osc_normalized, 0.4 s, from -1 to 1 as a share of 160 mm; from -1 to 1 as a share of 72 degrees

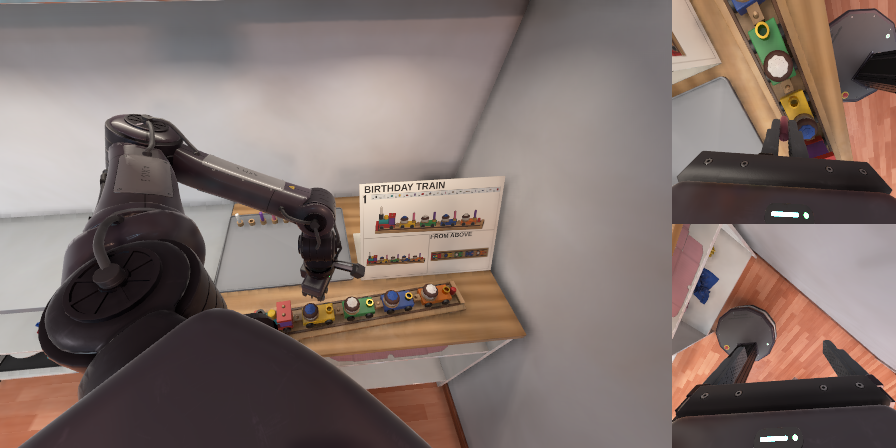R 264 -361 272, 0 0 -100, 0 -100 0, 110. L 319 292 101, 0 0 -100, -92 -38 0, 11. Base. Head 42 48. Camera 112 53 720, 49 45 -74, 67 -74 0

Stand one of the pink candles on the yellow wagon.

[0.000, 0.000, 0.000, 0.000, 0.000, 0.000, -1.00, -0.025, -0.165, -0.011, 0.000, 0.000, 0.000, 0.87, 0.000, 0.000, 0.000, 0.000, 0.000]
